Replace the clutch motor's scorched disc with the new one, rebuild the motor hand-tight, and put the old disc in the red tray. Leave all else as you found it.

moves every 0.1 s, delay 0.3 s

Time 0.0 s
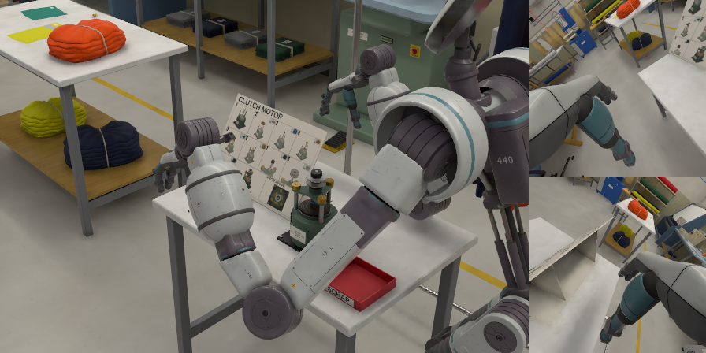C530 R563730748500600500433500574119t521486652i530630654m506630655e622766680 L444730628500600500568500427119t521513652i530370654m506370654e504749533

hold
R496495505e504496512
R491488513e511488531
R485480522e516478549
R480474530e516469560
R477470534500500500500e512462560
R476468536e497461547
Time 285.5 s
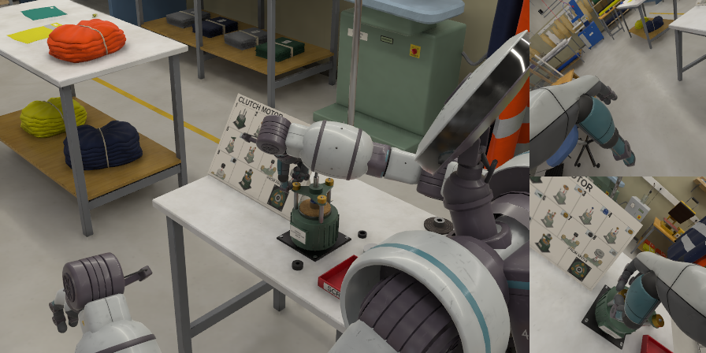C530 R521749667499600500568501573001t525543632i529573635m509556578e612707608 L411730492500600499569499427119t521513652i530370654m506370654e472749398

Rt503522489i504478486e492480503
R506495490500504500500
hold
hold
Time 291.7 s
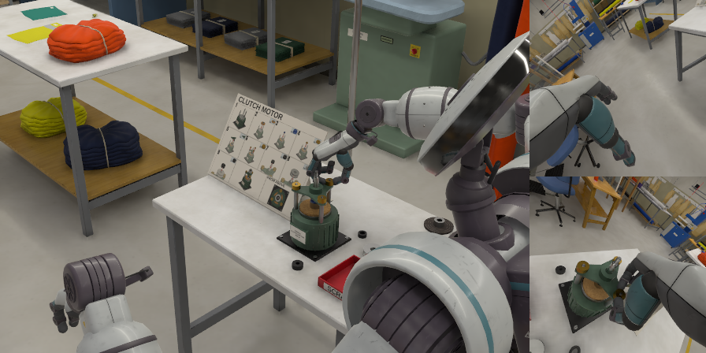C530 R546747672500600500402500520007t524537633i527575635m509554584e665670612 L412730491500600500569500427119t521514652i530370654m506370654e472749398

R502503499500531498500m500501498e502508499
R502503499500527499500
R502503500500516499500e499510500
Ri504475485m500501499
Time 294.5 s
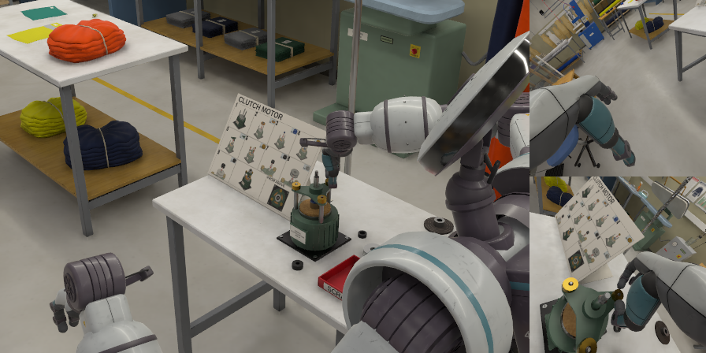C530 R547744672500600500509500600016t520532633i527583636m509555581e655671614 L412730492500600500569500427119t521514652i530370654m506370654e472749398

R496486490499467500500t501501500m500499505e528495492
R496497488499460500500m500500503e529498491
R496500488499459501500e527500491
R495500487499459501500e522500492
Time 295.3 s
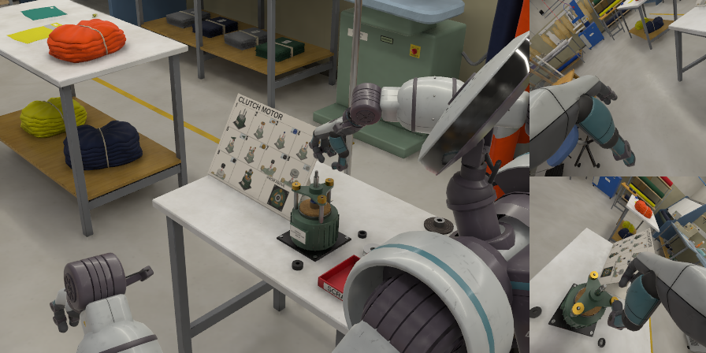C530 R545728664502600501435501576020t524530633i525586635m509555592e670665610 L412730492500600500569500427119t521514652i530370654m506370654e472749398

R497502489498465501500
R495501489498464500500
R495501489499462500500
R495501488498460500500e476507508
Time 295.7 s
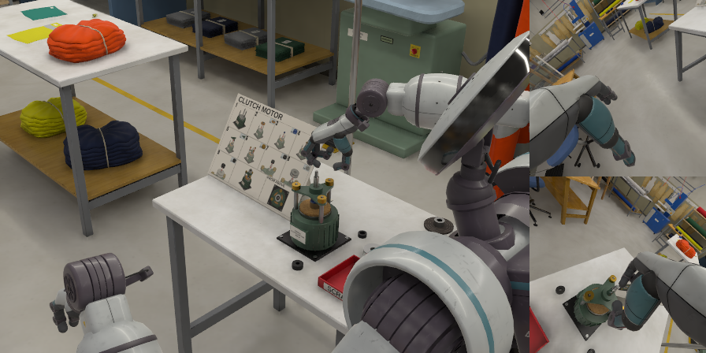C530 R543728660501600501405500531020t524530633i525586635m509555592e673665609 L412730492500600500569500427119t521514652i530370654m506370654e472749398

R495500488498459500500e471505509
R494500488498459500500
R494501488499459500500
R495504488499459500500
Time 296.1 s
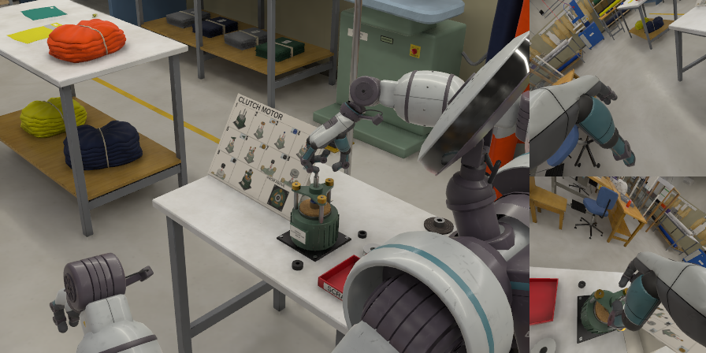C530 R541728655500600501403500477020t524530633i525586635m509555592e666668611 L412730492500600500569500427119t521514652i530370654m506370654e472749398

R495511488499460499500e456506508
R496522489499467498500e462508505
R497538494499481498500e475513502
R499546498e486517500
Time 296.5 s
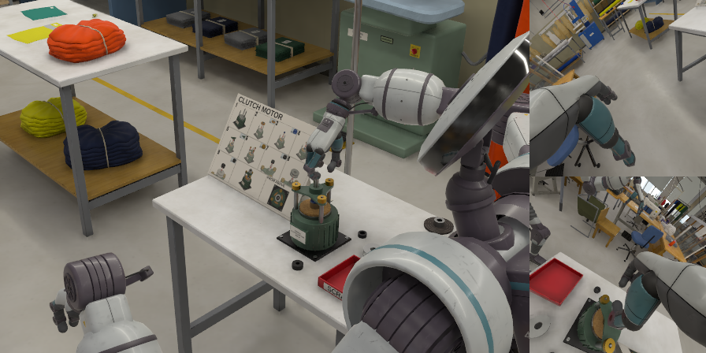C530 R539728650498600501432500427020t524530633i525586635m509555592e652671615 L412730492500600500569500427119t521514652i530370654m506370654e472749398

R500538500e494514499
R501522500
R501511499
hold
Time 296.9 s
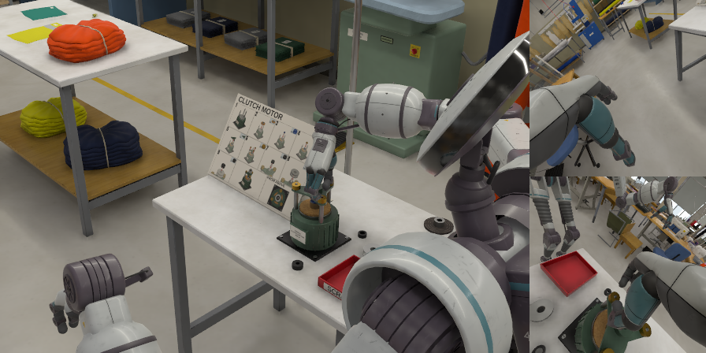C530 R538744648500600500451500413020t524530633i525586635m509555592e641677616 L411730492500600500569499427119t521514652i530370654m506370654e472749398

hold
hold
Rt500502500i500498500
Rt500505500i500496500
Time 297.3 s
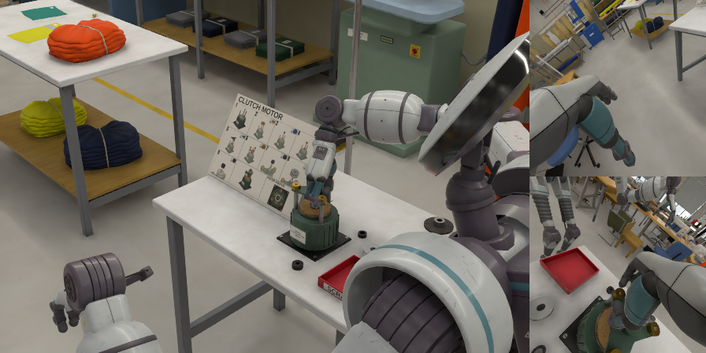C530 R538748648500600500451500413020t524530633i525586635m509555592e640679616 L412730491500600500569500427119t521514652i530370654m506370654e472749398

Ri500496500
Ri501496500
Ri501496500
Rt500501500i501496500
Rt500502500i500496500
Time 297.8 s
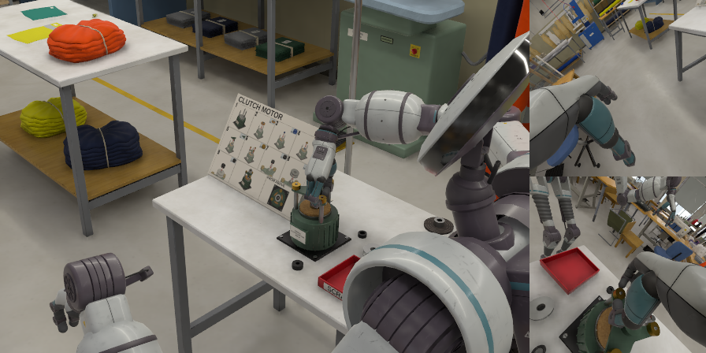C530 R538748648500600500451500413014t524534633i526583635m509555592e640679616 L412730492500600500569500427119t521514652i530370654m506370654e472749398

Rt500503500i500496500
Rt500503500i500501500
Rt500501499i500498499
Rt501511494i502488494m500500497
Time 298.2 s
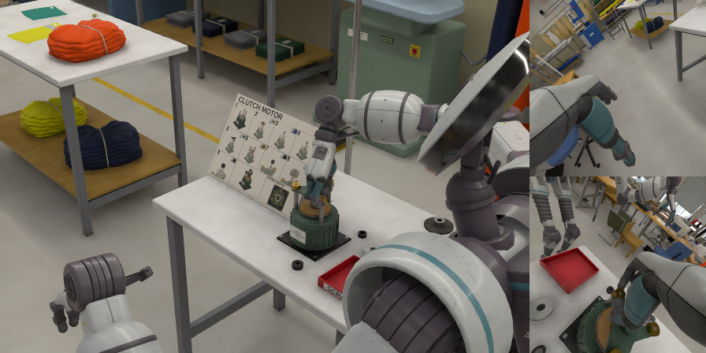C530 R538748648500600500451500413009t524536633i526578635m509555592e640679616 L412730492500600500569500427119t521514652i530370654m506370654e472749398

Rt502520490i504479489m500499496
R500500500500506500500t503524488i505476487
R500500501500520500500m500500496
R501500502500533500500t504525487i505475486m500500496e536496495
R501501502501538500500m500500496
R501501503501539500500m500500496
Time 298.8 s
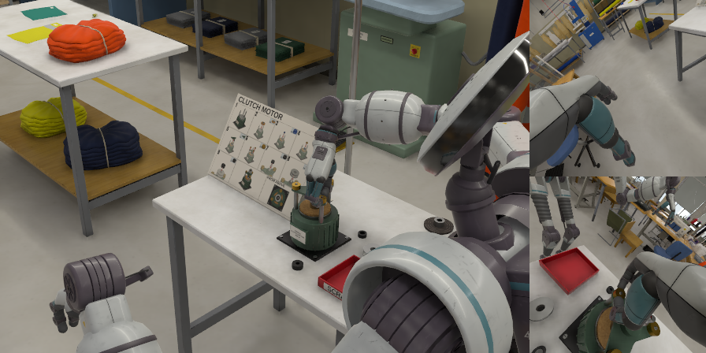C530 R538748648500600500448500414006t524538632i526576635m509554589e641679616 L412730492500600500569500427119t521514652i530370654m506370654e472749398

R500502503501540501500e539491491
R500502503501535501500m500500496
R501502503501520501500
R500502504501508500500t512526486m500501497
